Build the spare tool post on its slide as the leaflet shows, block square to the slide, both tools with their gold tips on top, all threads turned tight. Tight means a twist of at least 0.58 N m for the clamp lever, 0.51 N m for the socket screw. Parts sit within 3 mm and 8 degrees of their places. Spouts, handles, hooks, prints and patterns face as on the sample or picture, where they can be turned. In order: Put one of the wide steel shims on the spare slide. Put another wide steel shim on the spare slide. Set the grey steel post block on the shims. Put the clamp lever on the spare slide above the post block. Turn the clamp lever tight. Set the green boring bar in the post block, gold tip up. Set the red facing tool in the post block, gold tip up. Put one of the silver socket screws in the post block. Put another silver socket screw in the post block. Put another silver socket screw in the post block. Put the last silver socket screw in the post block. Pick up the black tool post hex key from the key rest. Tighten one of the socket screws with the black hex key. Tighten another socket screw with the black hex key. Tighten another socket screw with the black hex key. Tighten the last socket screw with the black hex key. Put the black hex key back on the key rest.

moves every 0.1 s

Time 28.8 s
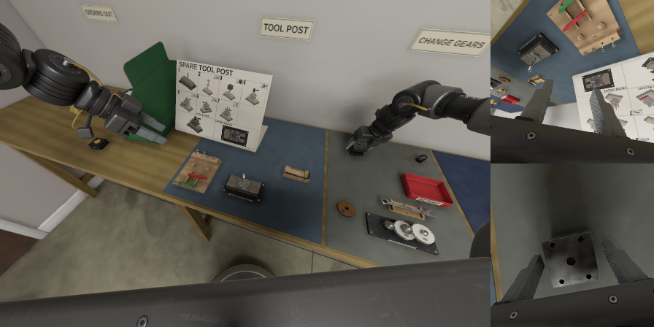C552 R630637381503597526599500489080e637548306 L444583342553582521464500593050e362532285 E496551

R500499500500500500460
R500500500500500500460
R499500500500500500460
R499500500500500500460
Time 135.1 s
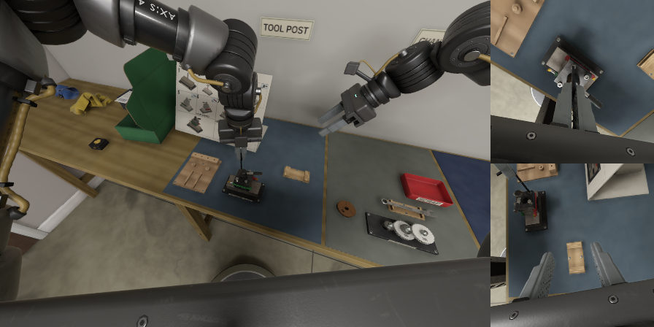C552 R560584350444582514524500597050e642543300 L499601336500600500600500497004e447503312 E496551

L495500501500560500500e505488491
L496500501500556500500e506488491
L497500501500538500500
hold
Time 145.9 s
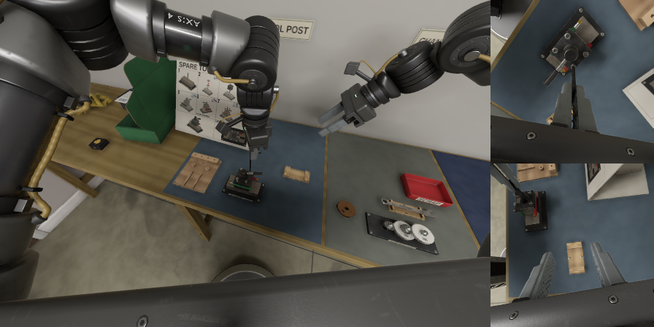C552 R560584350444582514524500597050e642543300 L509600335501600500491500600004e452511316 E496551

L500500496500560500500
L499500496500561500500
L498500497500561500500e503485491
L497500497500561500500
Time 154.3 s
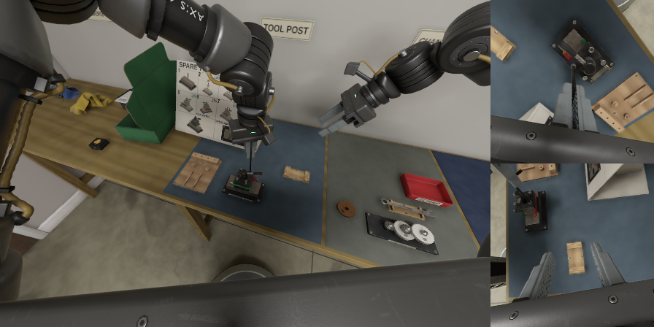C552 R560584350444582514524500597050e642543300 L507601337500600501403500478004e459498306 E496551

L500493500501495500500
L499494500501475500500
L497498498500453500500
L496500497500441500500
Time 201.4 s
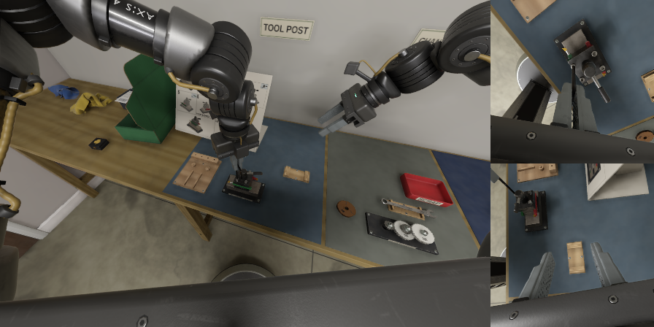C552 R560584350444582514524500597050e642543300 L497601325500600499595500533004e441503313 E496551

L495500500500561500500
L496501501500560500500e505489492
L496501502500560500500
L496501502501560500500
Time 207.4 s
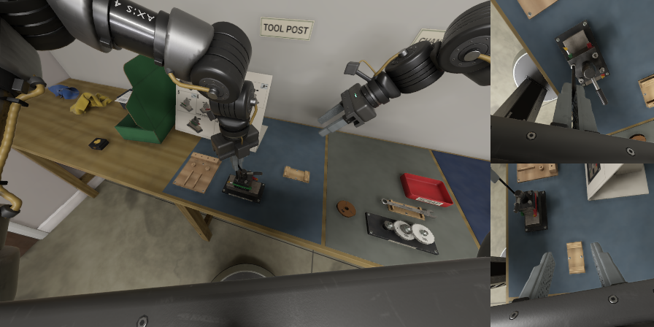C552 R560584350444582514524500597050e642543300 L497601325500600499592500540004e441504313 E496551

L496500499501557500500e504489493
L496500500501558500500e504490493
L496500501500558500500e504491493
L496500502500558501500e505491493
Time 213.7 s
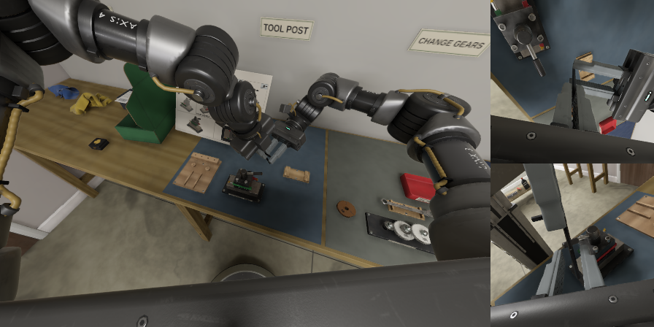C552 R520605336436543437434510574022e605560329 L518595333538590521565458563004e434510316 E496551

hold
hold
hold
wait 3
L500500500500500500512
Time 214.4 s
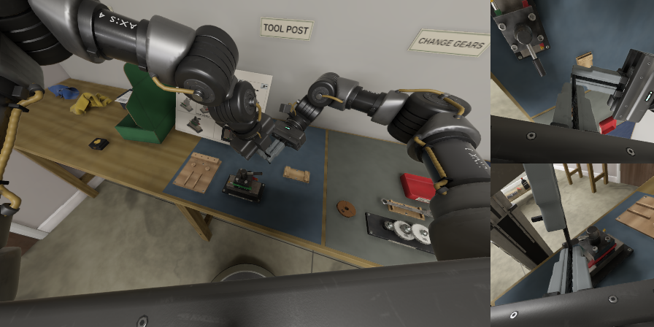C552 R520605336436543437434510574004e605560329 L518595333539590520565458563004e434510316 E496551

hold
hold
hold
hold
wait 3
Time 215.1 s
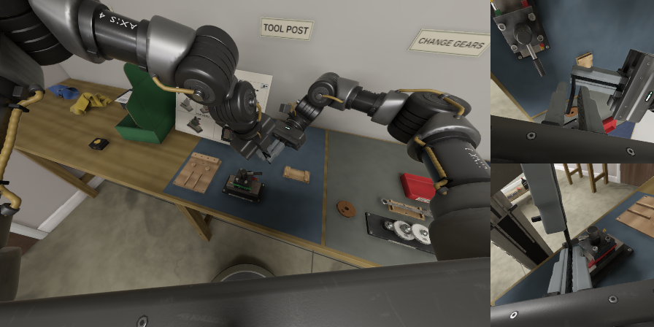C552 R520605336436543437434510574004e605560329 L518595333538590520565458563016e434510316 E496551

L497493498
R501501500501500501500 L495487496
R506506500508497502500 L493483496
R512511501516493503500 L492484496500502501534
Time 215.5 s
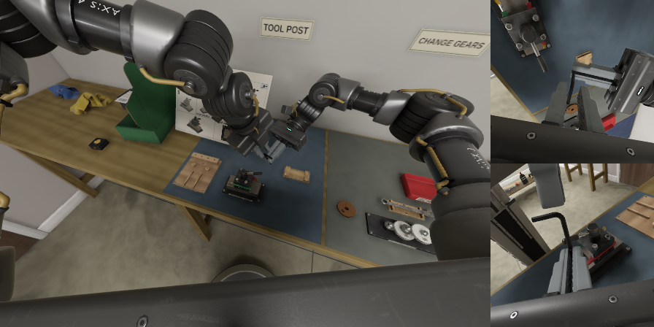C552 R522606336437546438431503573004e606559329 L516590332538590521565458563016e432507315 E496551

R518515503525487505500 L488486495505512504500
R521518504531482507500 L483490494510524507500
R521519505534478507500 L479497495514536510500e487488490
R520518505534476505500 L477504495516544512500e487491492
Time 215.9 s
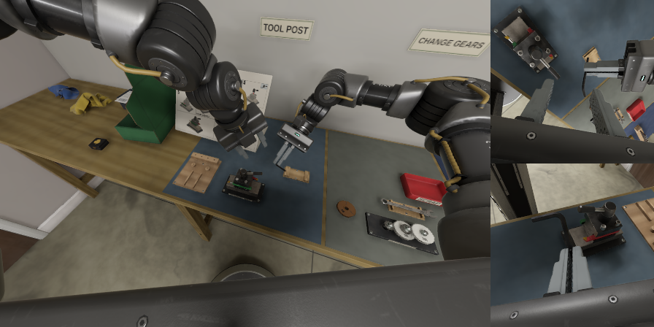C552 R530614338447566447416469545004e609552327 L509587330536591520588460526050e426502311 E496551

R519517505533474504500 L478508496517547513500e489494494
R519516505532472503500e503476496 L480510496517548513500e490497497
R518516504530470501500 L482512496517548512500e492499498
R518515505529469500500 L482514497516548512500e493500499
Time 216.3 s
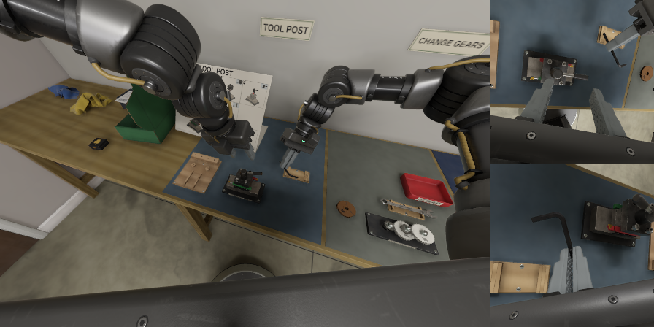C552 R538621340463585463410457491004e610542326 L501592328533593519587478455050e422501309 E496551

R517515504526468498500 L483516497514545511500e495502500
R518515505525466497500 L485517497513541510500
R518516505523465495500 L490516498509530507500
R518517505520465493500 L495512499506518505500
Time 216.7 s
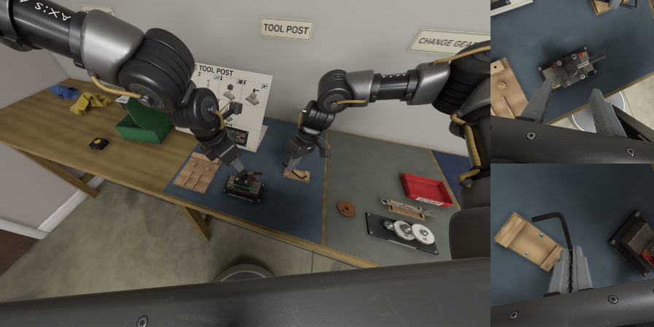C552 R546627342481597482426474437004e609537326 L496598327530594517555498416050e421502310 E496551

R517516505517468492500 L498507500503508502500
R515516504514471492500 L499502500501503501500
R512515503511477493500
R509513503508483494500
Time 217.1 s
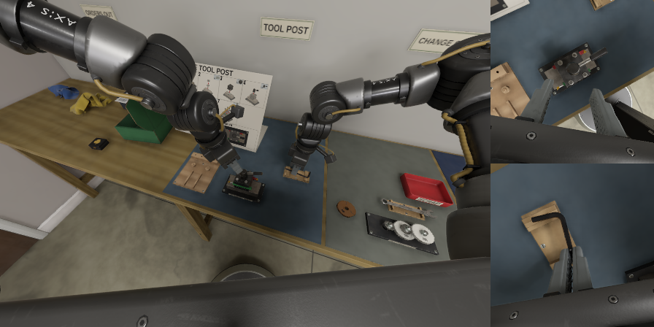C552 R551634344496600496455495411004e605535327 L495599327529594517550500414050e421503311 E496551

R506510502505489496500
R503508501503493497500
R501508500
R500508499500499500500
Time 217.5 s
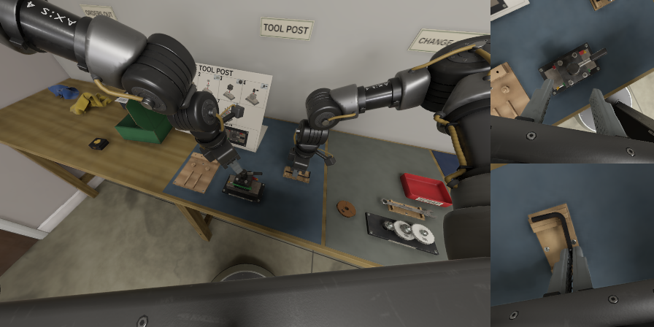C552 R553638344500600500463500407004e603537328 L495599327529594517550500414050e421503311 E496551

R500507499
R500505500
hold
hold
R500500500500500500526
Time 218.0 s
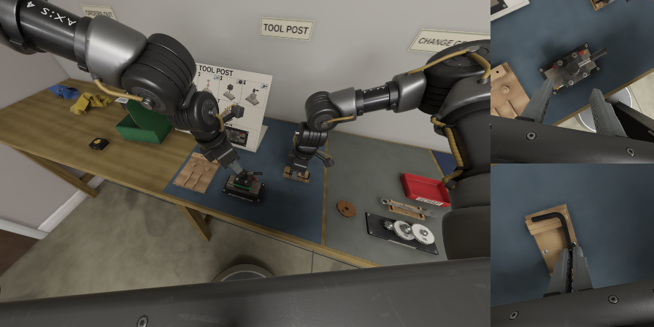C552 R553639344500600500463500407004e602538329 L495599327529594517551500414050e421503311 E496551

hold
hold
hold
hold
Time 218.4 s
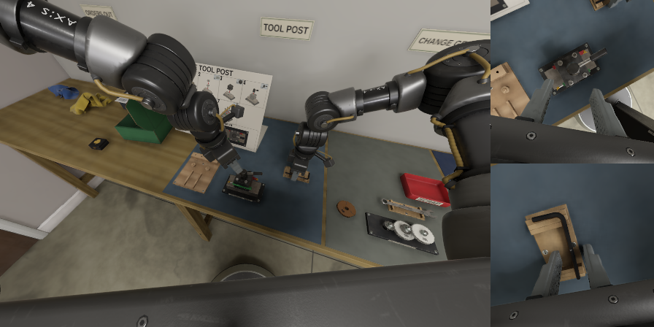C552 R553639344500600500463500407030e602538329 L495599327529594517551500414050e421503311 E496551

hold
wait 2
R500491500e500489498
R500479499500500500540
R503467494500500500540 L500500499
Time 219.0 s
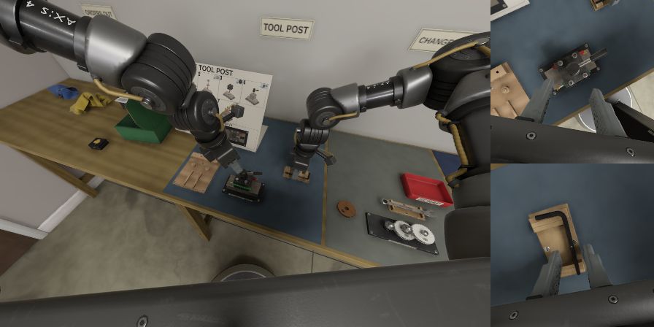C552 R553635344500600500463500407030e602534328 L495599327529594517551500414050e421503310 E496551

R506461487500500500540
R509460483500500500540
R509463484
R506472489
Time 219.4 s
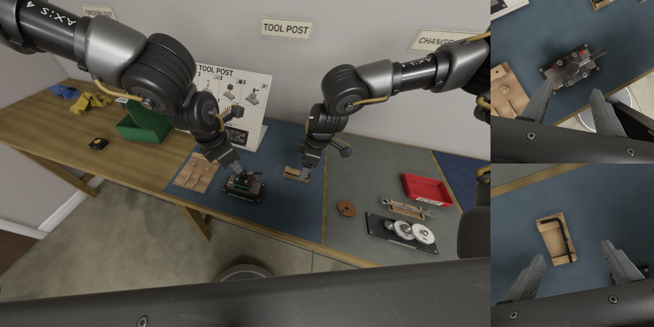C552 R556619338500600500463500407080e609524322 L495599327529594517551500414050e421503311 E496551

R503481494
R500491498
R500497500
hold
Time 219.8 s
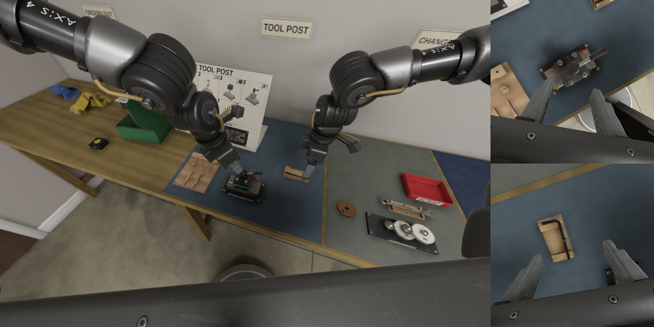C552 R557614337500600500463500407080e610520320 L495599327529594517551500414050e421503311 E496551

hold
hold
hold
hold
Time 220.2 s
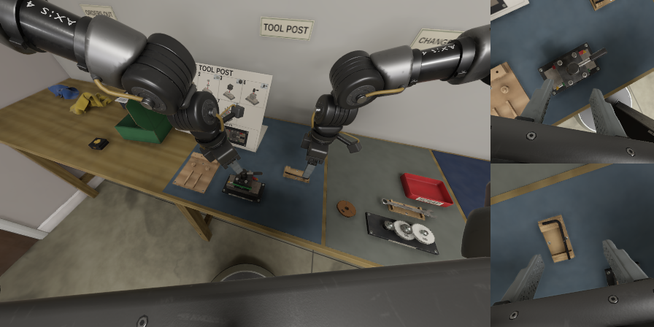C552 R557614337500600500463500407080e610521320 L495599327529594517551500414050e421503311 E496551

hold
hold
hold
hold
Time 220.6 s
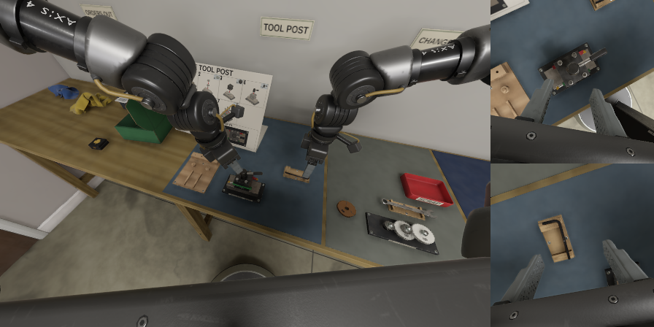C552 R557614337500600500463500407080e610521320 L495599327529594517551500414050e421503310 E496551

done
